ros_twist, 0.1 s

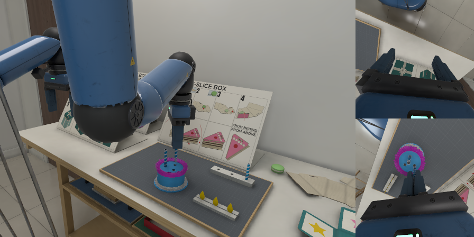R 432 -192 136, 0 0 -100, 84 54 0, 8. L 392 211 187, 0 0 -100, 0 100 0, 94. Base. Camera -149 -434 413, 88 37 -30, 40 -92 4

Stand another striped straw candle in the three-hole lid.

right_twist: {linear: {x: -0.006, y: 0.008, z: -0.027}, angular: {x: 0.00, y: 0.00, z: 0.00}}
right_gripper: {position: 0.006}
left_twist: {linear: {x: 0.000, y: 0.000, z: 0.000}, angular: {x: 0.00, y: 0.00, z: 0.00}}
left_gripper: {position: 0.094}
cmd_vel: {linear: {x: 0.000, y: 0.000}, angular: {z: 0.00}}
